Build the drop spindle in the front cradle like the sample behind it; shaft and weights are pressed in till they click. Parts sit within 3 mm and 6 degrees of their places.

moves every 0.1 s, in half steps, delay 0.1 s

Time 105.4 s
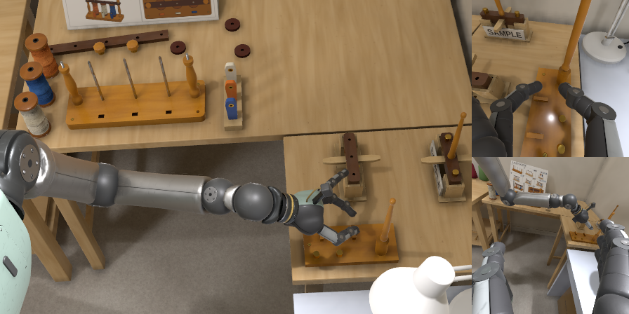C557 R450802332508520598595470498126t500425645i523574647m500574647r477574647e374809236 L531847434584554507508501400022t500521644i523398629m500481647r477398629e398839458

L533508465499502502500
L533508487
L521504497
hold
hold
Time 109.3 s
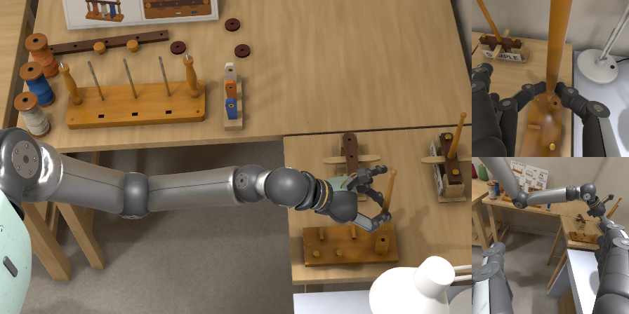C557 R450802332508519598595470498126t500425645i523574647m500574647r477574647e374809236 L545832436582556509510500401008t500514645i523419644m500489646r477419644e416835448

L471500608501492498500i500502501r500502501
L471498608501492498500
L471498608500492500500
L473498607500492500500e489502512
L475500595501492498500e490498520
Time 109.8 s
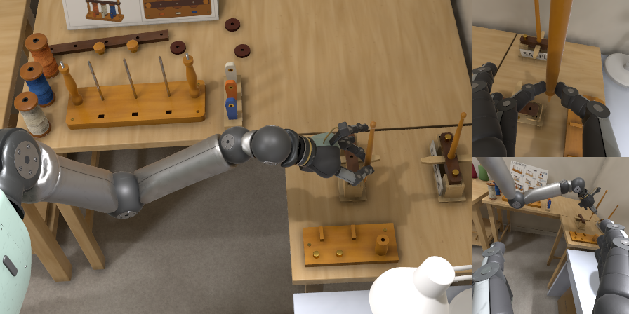C557 R450802332508520598595470498126t500425645i523574647m500574647r477574647e374808236 L538831464582555514517500401008t500514645i523422645m500489646r477422645e410837450

L478504579501494498500e488498519
L486514549e488500514
L492520525500498500500
L495514509
hold
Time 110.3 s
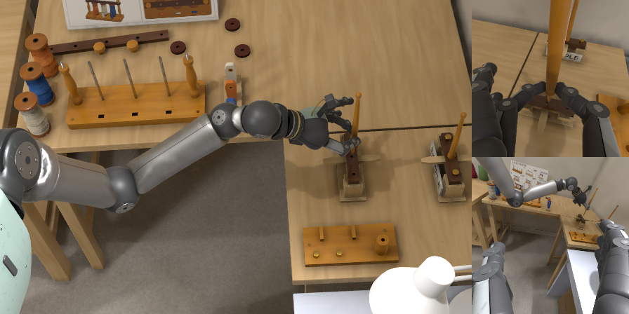C557 R450802332508520598595470498126t500425645i523574647m500574647r477574647e374809236 L534834482582555518521500402008t500514645i523422645m500489646r477422645e407837454

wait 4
L498496499
hold
hold
hold
L499506502
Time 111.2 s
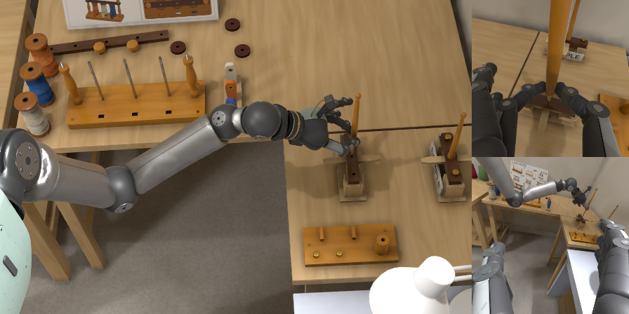C557 R450802332508520598595470498126t500425645i523574647m500574647r477574647e374809236 L534835482582555518522501402008t500514645i523422645m500489646r477422645e407837454

L497516503501500498500
L497522503
L497526500
L498532499
L498538499
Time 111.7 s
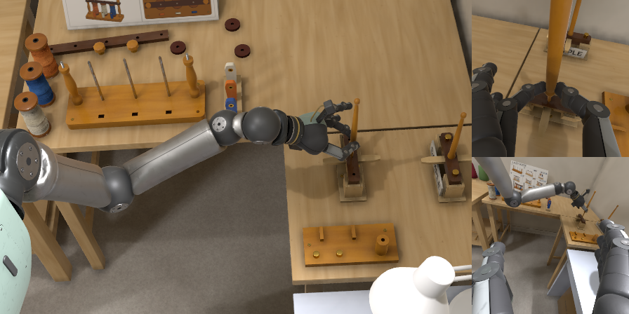C557 R450802332508520598595470498126t500425645i523574647m500574647r477574647e374809236 L534840482582554519522501402008t500514645i523422645m500489646r477422645e404838455

L499544502
L499544502
L498532499e490500505
L498522499e493500505
Le497500503
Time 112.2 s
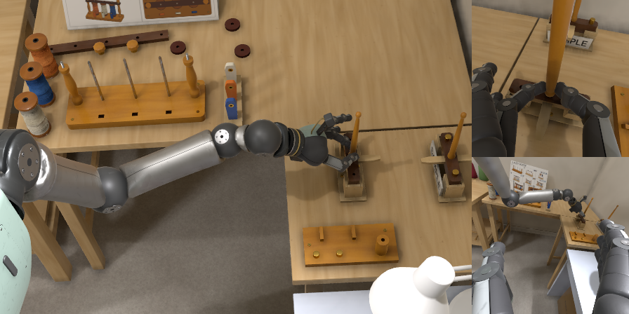C557 R450802332508520598595470498126t500425645i523574647m500574647r477574647e374808236 L534851482582554519522501402008t500514645i523422645m500489646r477422645e401839455

L497502500
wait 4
L498500499
hold
hold
hold
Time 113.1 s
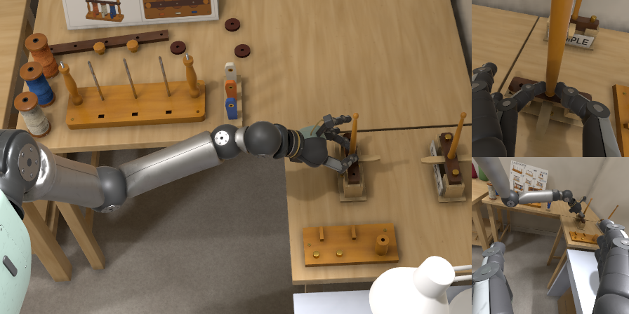C557 R450802332508520598595470498126t500425645i523574647m500574647r477574647e374809236 L534852482582554519522501402008t500514645i523422645m500489646r477422645e400839455

L497514500t500484493i500498499m500524488r500498499
L497526500t500479489i500499499m500532481r500499499
L496536499t500479489
L496546499i500501500m500532481r500501500
hold
L494542500
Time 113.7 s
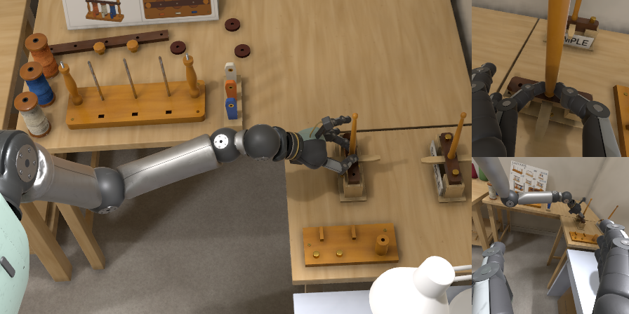C557 R449802332508519598595469498126t500425645i523574647m500574647r477574647e374808236 L535853482584551519522501402006t500512644i523421644m500489646r477421644e400839455

hold
hold
L494530500t500490496m500518492
L497518500t500499500m500501500
L497506500t500501500m500500501
L499498502m500501500
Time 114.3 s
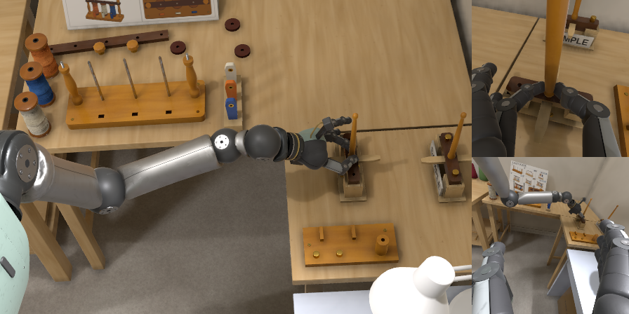C557 R449802332508519598595469498126t500425645i523574647m500574647r477574647e375809237 L535853482583552519522501402008t500512644i523422645m500487646r477422645e400840455

L499494502t500502500m500501499
Lm500500499
Lt500505500i500498499m500496499r500498499
L496494499t500507500i500488494m500495499r500488494
L484490497t500507501i500486492r500486492
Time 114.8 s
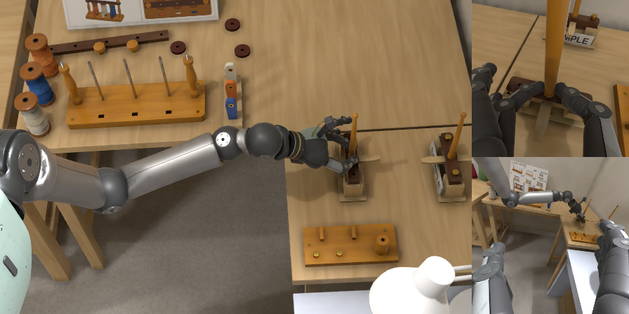C557 R450802332508520598595470498126t500425645i523574647m500574647r477574647e374809236 L535853482582554519522501402013t500515644i523422645m500485647r477422645e401839455

L470484495t500504501i500483490m500497500r500483490e477506501
L457478491i500486490r500486490e469508499
L451476486i500489492e466510494
L456482474500502500500r500494495e468512488
L461490460499504502500e474512485
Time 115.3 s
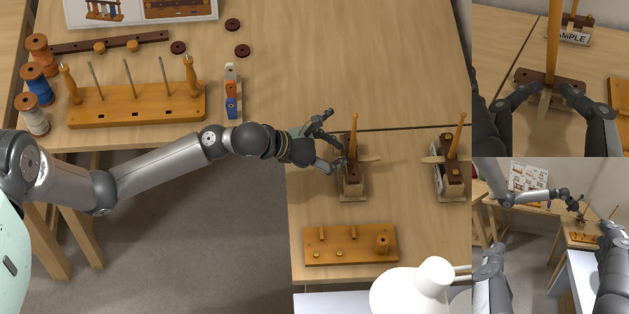C557 R450802332508520598595469498126t500425645i523574647m500574647r477574647e374808236 L526849480582554519522501402023t500521645i523401632m500480646r477401632e394841454

L468500437497506503500i500499499e475512480
L471510415499508504500r500499499e473512476
L470514407499510504500e472510478
L470516404498512506500e475508480
L471516403499512507500i500498498
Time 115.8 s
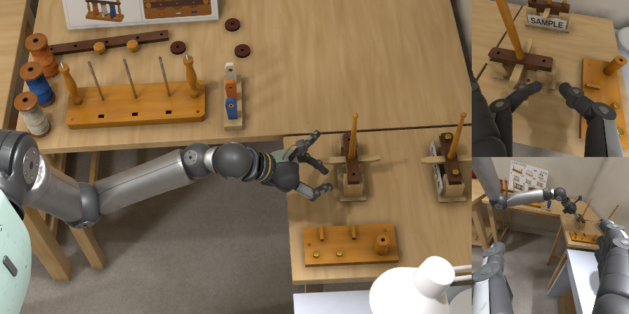C557 R450802332508520598595470498126t500425645i523574647m500574647r477574647e374809236 L518850462581557513516501401023t500521645i523399631m500480646r477398629e386845449

L473516404500510506500
L473516404499510504500
L471516405498510506500e484502497
L478518422499510504500e493500505
L486524440499508504500e498498506
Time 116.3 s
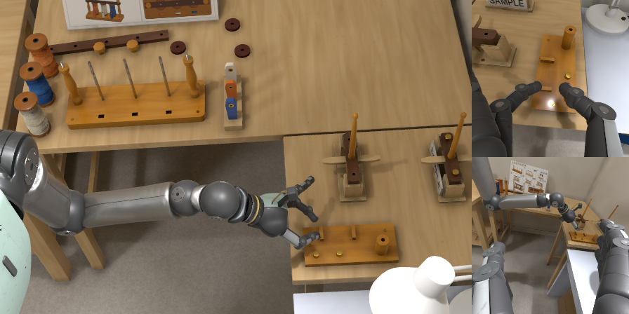C557 R450802332508520598595470498126t500425645i523574647m500574647r477574647e374808236 L510854435579561505506500400023t500521645i523399631m500480646r477398629e379846446

L495530463e500498503
L503528484
L503518497
L500504500
hold
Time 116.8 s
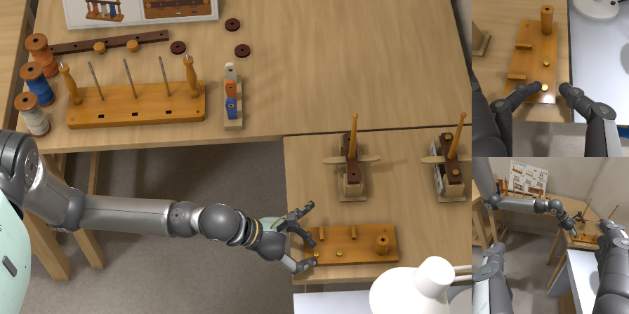C557 R450802332508520598595470498126t500425645i523574647m500574647r477574647e374808236 L509861426578563502503500400023t500521645i523399631m500480646r477398629e379846447

hold
L502510510
L505522515
L505526512
L506522508t500499500i500498498m500501500
L502514504t500495500m500504500
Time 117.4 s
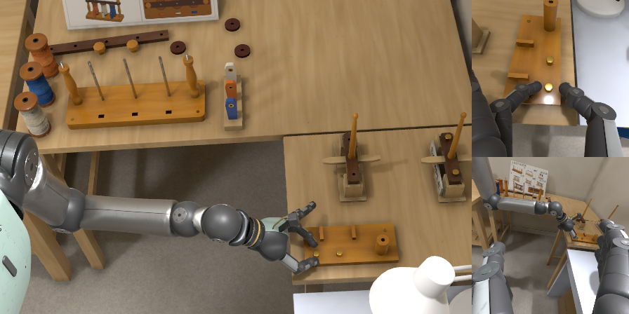C557 R450802332508520598595470498126t500425645i523574647m500574647r477574647e374808236 L511865428578563502502500400023t500521645i523399631m500480646r477398629e379846447

L500506500
Lm500504500
L499498502t500496500m500504500
Lt500501500m500504500
Lm500504500
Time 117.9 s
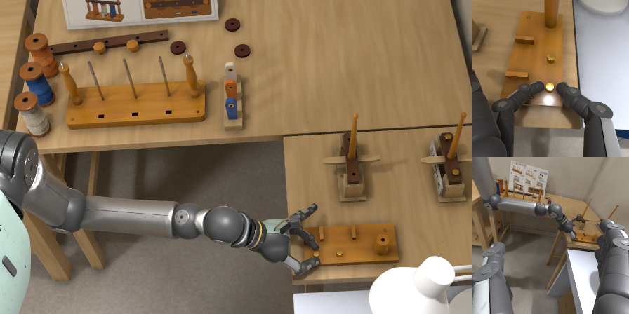C557 R450802332508520598595469498126t500425645i523574647m500574647r477574647e374808236 L511867428578563502502500400016t500517645i523400632m500484646r477398629e379846447

Lt500501500m500504501
Lm500504500
Lt500499500m500501500
Lt500495498i500498498m500505497r500502501
Lt500494498i500502501m500506497r500506505
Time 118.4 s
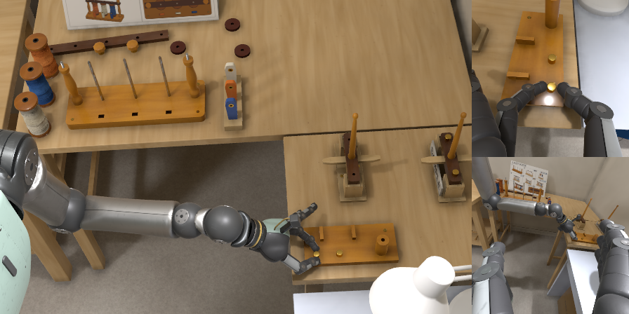C557 R450802332508520598595470498126t500425645i523574647m500574647r477574647e374808236 L511867429578563502502500400013t500519645i523400632m500488647r477398629e379846447

Lt500494498i500504503m500507497r500506505
L499498502t500493498i500505504m500507497r500506505
L499486502i500504503m500508497r500506505
L499472502i500503502r500507505
L500460503500498500500m500508497r500507504e513500503
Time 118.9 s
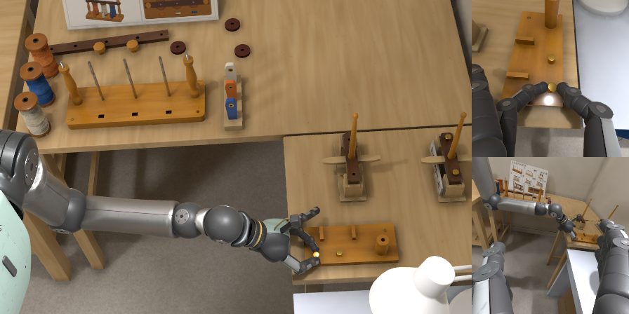C557 R450802332508520598595470498126t500425645i523574647m500574647r477574647e374808236 L511866429578563502502500400010t500517645i523408638m500490645r477405635e379846447

L502456507t500493498i500501500r500507504
L507458525497496500500m500509497r500507504
L513462546496494499500i500498499r500507504
L521466567494492500500t500493497m500510496r500507504e532504467
L527470585493490502500m500511495r500507503e546502466
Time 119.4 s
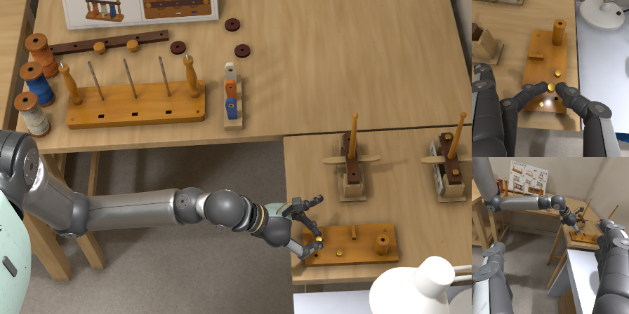C557 R450802332508520598595470498126t500425645i523574647m500574647r477574647e374809236 L512857432578563503505499400009t500516645i523415642m500489646r477414641e383846444

L529470595492488501500t500492497m500512495e556498470
L529470595492488501500r500503502e562492478
L527468593492488501500r500501501e569486489
L528470589492488501500m500513495
L529478573494490500500
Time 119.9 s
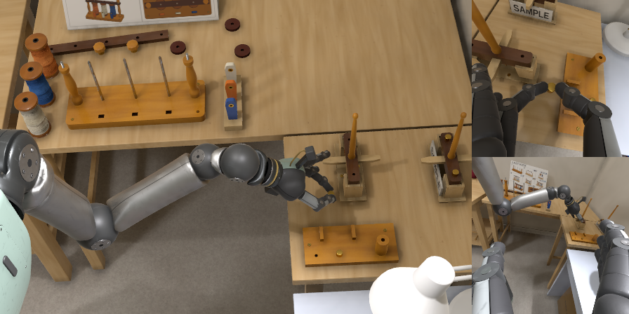C557 R450802332508520598595470498126t500425645i523574647m500574647r477574647e374808236 L521848458577564507516491402009t500516645i523412641m500490646r477422645e398845436

L532490552497492500500
L536502532t500491497m500513494
L539512513
L536518505
L527516503m500514494
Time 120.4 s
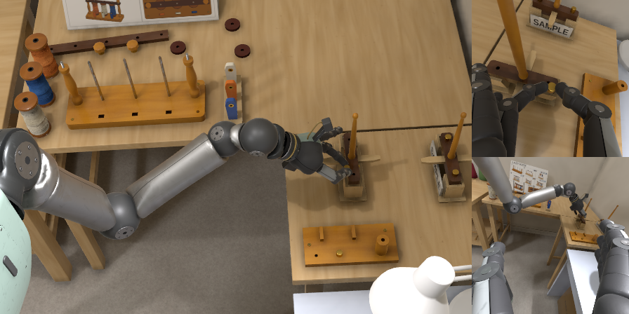C557 R450802332508520598595470498126t500425645i523574647m500574647r477574647e374808236 L530847470576564509521488403008t500516645i523412641m500490646r477422645e408841441

L513508501t500490496
Lm500515493
L497498500
hold
hold
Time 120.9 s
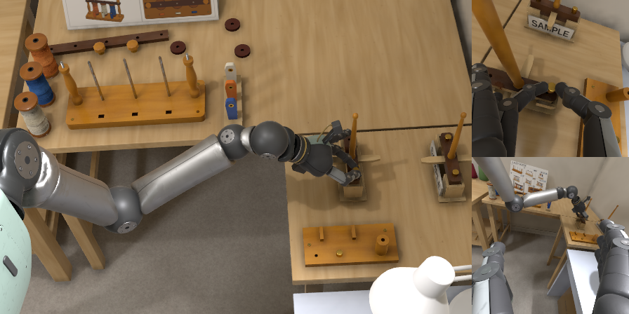C557 R450802332508520598595470498126t500425645i523574647m500574647r477574647e374808236 L534849471576564509521488403008t500516645i523412641m500490646r477422645e409840443

L497504503499500502500
L495508506499500504500
L496508505499500504500
L496508502
L497508500
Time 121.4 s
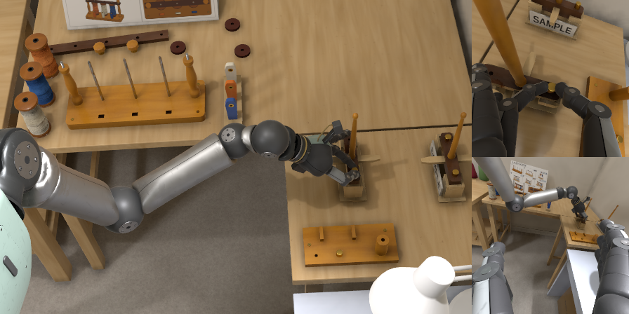C557 R450802332508520598595470498126t500425645i523574647m500574647r477574647e374808236 L534851471575566509522488403008t500516645i523412641m500490646r477422645e410840443

L497508500
hold
hold
L498500499
hold
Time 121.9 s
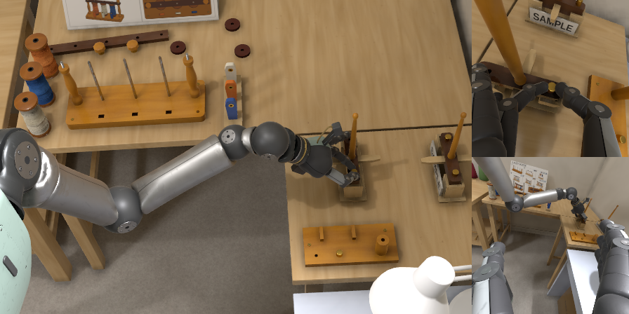C557 R450802332508520598595470498126t500425645i523574647m500574647r477574647e374808236 L534853471575566509522488403008t500516645i523412641m500490646r477422645e409840443

Lt500492497m500512495
L499498502t500497499m500504498
Lt500501500i500499500m500499500
hold
Lt500501500
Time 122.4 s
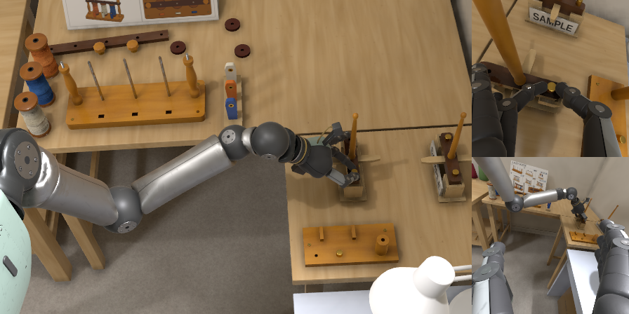C557 R450802332508520598595470498126t500425645i523574647m500574647r477574647e374809236 L534853471575566509522488403011t500517645i523412641m500488646r477422645e409840443

Lt500501500m500499500
L499496502t500503500i500501501m500498500
L500492500506500500500i500500501m500497500
L500488497514498499500i500501501m500498500
L500488497517498499500i500494496m500497500r500489494
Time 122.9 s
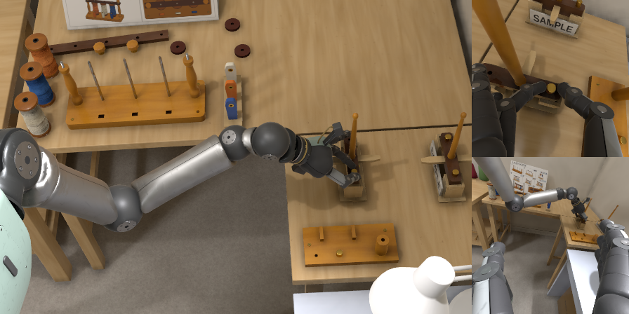C557 R450802332508520598595470498126t500425645i523574647m500574647r477574647e374809236 L534852471575566511522491403016t500519645i523411640m500486646r477422645e409840444

L500488497514498499500t500498500i500486488m500501500r500475484
L498492499508500499500t500495500m500504500
L498494499
Lt500495500m500504500
Lt500495500m500505500
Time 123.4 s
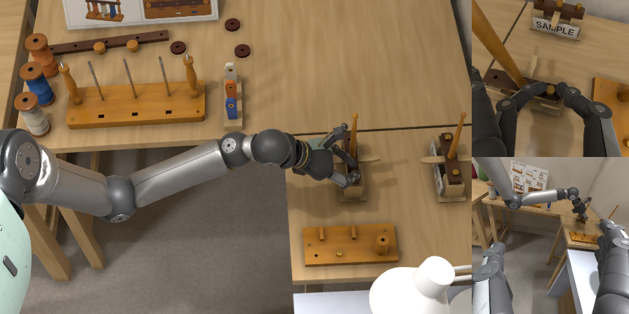C557 R450802332508520598595470498126t500425645i523574647m500574647r477574647e374809236 L534850471575564517523499403010t500516645i523403634m500489646r477398630e406839449

Lt500495500
Lt500495500m500505500
Lt500495500m500505500
Lt500495500
L497500500502498501500t500499499m500501499
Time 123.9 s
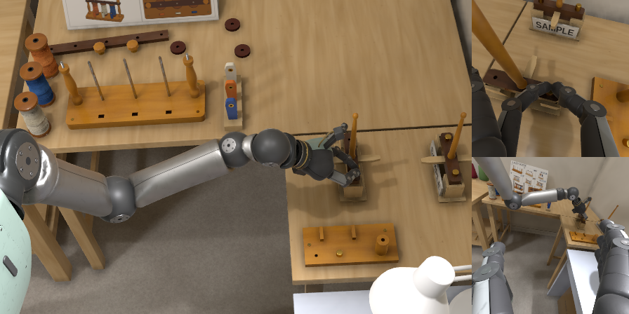C557 R450802332508520598595470498126t500425645i523574647m500574647r477574647e374808236 L534850471575564517523499403000t500510645i523402633m500494647r477397629e406839449

L497502500t500489495i500497497m500517491r500502501
L496506502t500493497i500504503m500511495r500507506
L496512502t500491496m500514494r500506505e494498510
L496520499t500481490i500502501m500529482r500506505
L496528499t500470480i500499500m500542465r500506505
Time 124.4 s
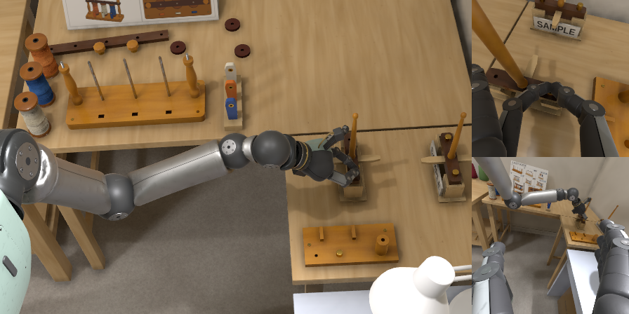C557 R449802332508520598595469498126t500425645i523574647m500574647r477574647e374808236 L534851471575564518523500403000t500508644i523408638m500495646r477403634e406839450

L494538500t500465474i500499500m500549453r500507505
L493544499t500465473i500501500m500550450r500507505
L491552498r500504503
L491552498499502507500r500505503
Li500499499r500503502
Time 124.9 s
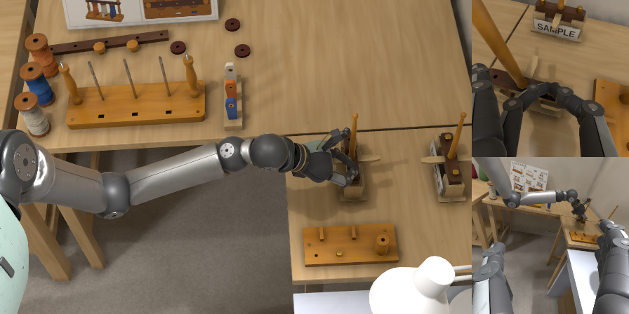C557 R449802332508519598595469498126t500425645i523574647m500574647r477574647e374808237 L534851471577561519524500403000t500506643i523413641m500495646r477410640e404839452

Lr500501501
Lr500502501
L493550499r500501500
L494536498r500499499
L496520499t500466474m500549451
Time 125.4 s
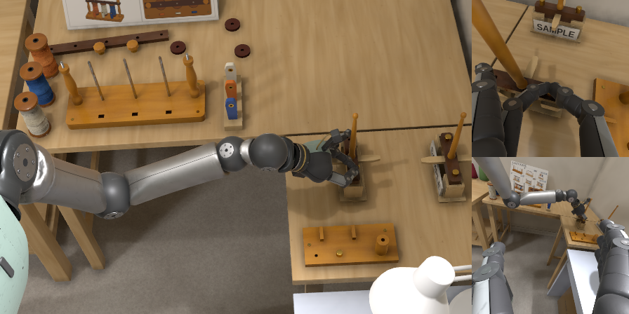C557 R449802332508519598595469498126t500425645i523574647m500574647r477574647e375808237 L534851471577561518523500403000t500506643i523416643m500495646r477417644e404839452

L496502499t500476483i500492495m500540467r500492495
L496486499t500497496i500486490m500512491r500486490
L490476496t500513501i500488491m500488500r500481486
L481468494t500515502i500486489m500485501r500485488
L465472491i500489491e485508492
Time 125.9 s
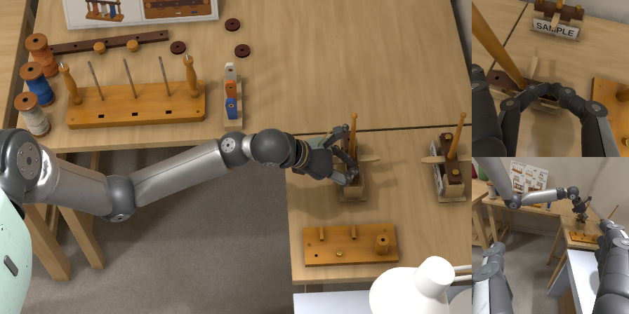C557 R450802332508520598595470498126t500425645i523574647m500574647r477574647e374809236 L533848470575564518523500403000t500511643i523407637m500493644r477405636e406839449

L455478482500502500500r500494494e475514486
L457490467500508500500i500496496r500496496e473516476
L468502448500514500500i500499499r500497498
L478514425498520499500
L483526405498526499500r500496496
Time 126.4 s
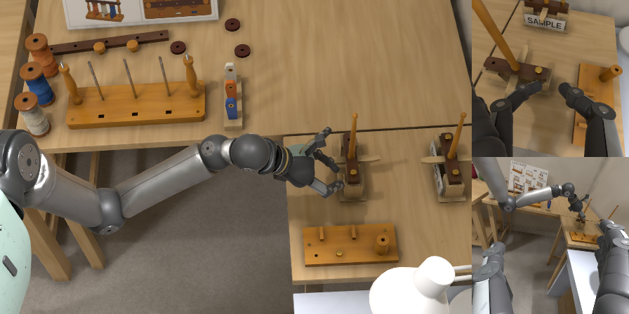C557 R450802332508520598595470498126t500425645i523574647m500574647r477574647e374808236 L524846461576564512516500401022t500521645i523397629m500481647r477400632e400843444

L485532396498528499500e476512473
L486530397500528497500r500498498
L489532410501526498500
L492534424498522499500
L500538452498514499500
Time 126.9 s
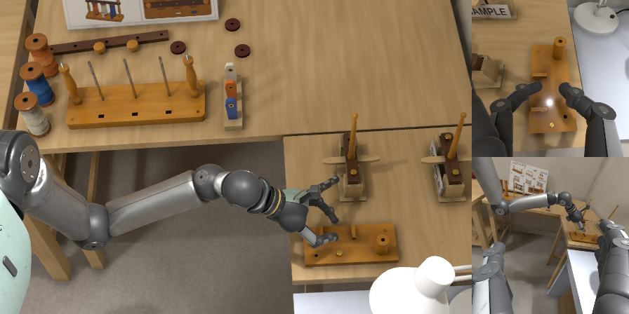C557 R450802332508520598595470498126t500425645i523574647m500574647r477574647e374809236 L521854435577563494491501400023t500521645i523397629m500481647r477397629e393846437

L504536477500508500500
L502522494
hold
hold
hold
hold
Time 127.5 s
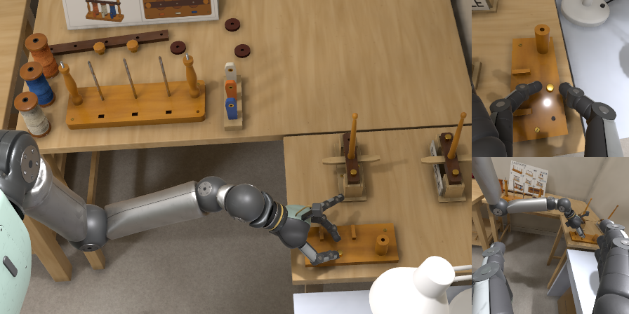C557 R450802332508520598595470498126t500425645i523574647m500574647r477574647e374809236 L522860430577563490486500401023t500521645i523397629m500481647r477397629e392847436

L503514500
L507528498
L508532499
L506526500t500499500m500502500
L503516500498500499500t500495500m500505500
hold
